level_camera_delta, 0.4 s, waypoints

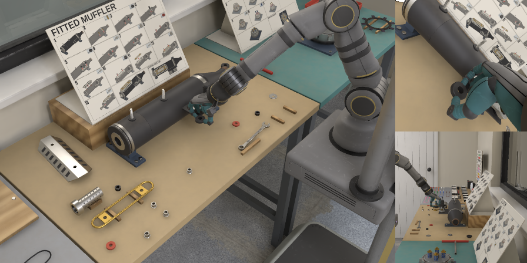R 9 919 1104, 0 100 -1, -73 0 68, 16, tips 14 19 91, 15 56 91, 5 38 54. Base. Camera 1828, 0 66 75, 100 0 0

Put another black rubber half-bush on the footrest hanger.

R491453553501499499496t500501499i501495498m500500500 B500499500
